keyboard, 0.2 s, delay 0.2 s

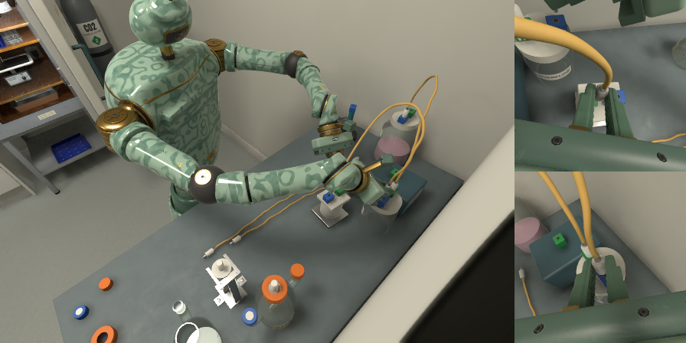R 308 561 431, 78 59 22, 27 0 -96, 14. L 210 593 513, 18 70 -69, -96 -2 -27, 14. Base. Camera 772, -5 74 67, 100 6 0

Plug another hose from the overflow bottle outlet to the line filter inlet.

R> f6 w1 x14 L> d2 f9 x14
